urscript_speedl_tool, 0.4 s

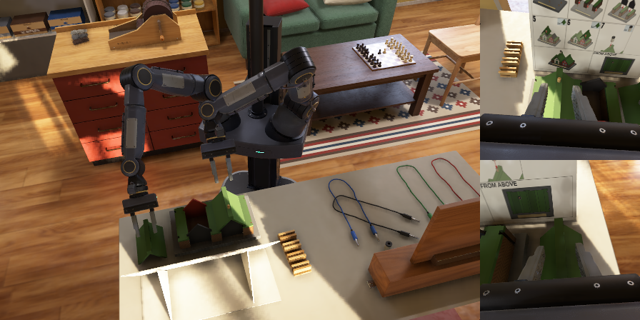R -362 1075 754, 20 63 -75, -97 0 -26, 46. L -93 925 851, 16 69 -71, -98 0 -22, 36. Base. Camera 1148, -3 70 71, 100 4 0

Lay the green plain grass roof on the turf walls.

speedl(in_tool([-0.006, 0.001, 0.017, 0.00, 0.00, 0.00]), a=5) # right
rq_move(148) # right
speedl(in_tool([0.019, 0.000, -0.026, 0.00, 0.00, 0.00]), a=5) # left
rq_move(171) # left
set_base([0.000, 0.000, 0.000])
